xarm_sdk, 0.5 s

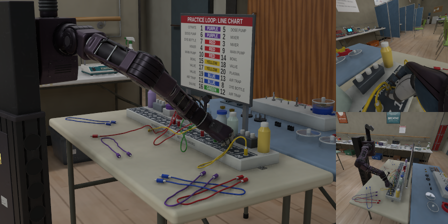R 445 -507 70, 70 11 -70, 7 -99 -9, 3, tips 9 26 105, 14 45 105, 6 38 53, -9 36 47, -18 35 42. Base. Camera -779 -1458 526, 68 70 -22, 72 -70 0
arm.set_servo_cartesian([444.5, -507.1, 69.7, -172.4, -44.8, -1.5])
arm.set_gripper_position(30)
arm.move_thumb(9.3, 26.0, 104.8)
arm.move_index(13.8, 44.5, 105.2)
arm.move_middle(5.6, 38.2, 52.8)
arm.move_ring(-8.6, 36.4, 46.9)
arm.move_little(-18.5, 35.3, 42.3)
base.move(0.0, 0.0, 0.0)

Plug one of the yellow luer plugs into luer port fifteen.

arm.set_servo_cartesian([445.5, -507.3, 63.9, -168.2, -42.9, -4.4])
arm.set_gripper_position(0)
arm.move_thumb(13.6, 40.7, 100.6)
arm.move_index(15.8, 32.8, 100.3)
arm.move_middle(5.6, 37.7, 53.0)
arm.move_ring(-8.7, 36.6, 46.8)
arm.move_little(-18.0, 34.9, 42.6)
